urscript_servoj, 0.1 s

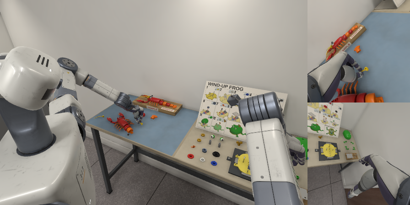R joints 93 31 -66 91 -119 94 -128, 633 -128 289, 0 0 -100, 100 0 0, 96, tips 15 -12 123, 21 106 124, 4 106 125, -13 107 122, -28 104 102. L joints 20 111 -55 117 45 -35 83, 391 561 33, 0 0 -100, -83 -56 0, 0, tips 15 -39 125, 17 -54 126, 6 -44 70, -10 -40 63, -21 -40 57. Torso joints 603. Base. Camera 228 -386 685, 24 85 -48, 96 -29 -3
servoj([1.6236, 0.5462, -1.1589, 1.5822, -2.0690, 1.6422, -2.2293]) # right
rq_move(0) # right
set_thumb([0.015, -0.012, 0.123]) # right
set_index([0.021, 0.106, 0.124]) # right
set_middle([0.004, 0.106, 0.125]) # right
set_ring([-0.013, 0.107, 0.122]) # right
set_little([-0.028, 0.104, 0.102]) # right
servoj([0.3562, 1.9286, -0.9638, 2.0394, 0.7866, -0.6106, 1.4548]) # left
rq_move(255) # left
set_thumb([0.015, -0.039, 0.125]) # left
set_index([0.017, -0.054, 0.126]) # left
set_middle([0.006, -0.044, 0.070]) # left
set_ring([-0.010, -0.040, 0.063]) # left
set_little([-0.021, -0.040, 0.057]) # left
set_torso([0.603])
set_base([0.000, 0.000, 0.0000])

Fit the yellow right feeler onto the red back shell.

servoj([1.6235, 0.5472, -1.1585, 1.5838, -2.0688, 1.6426, -2.2287]) # right
servoj([0.3579, 2.0486, -0.9803, 2.0555, 0.8792, -0.5076, 1.3812]) # left
set_thumb([0.016, -0.042, 0.124]) # left
set_index([0.017, -0.051, 0.125]) # left
set_middle([0.006, -0.044, 0.071]) # left
set_little([-0.021, -0.040, 0.056]) # left
set_base([0.000, 0.000, 0.0002])
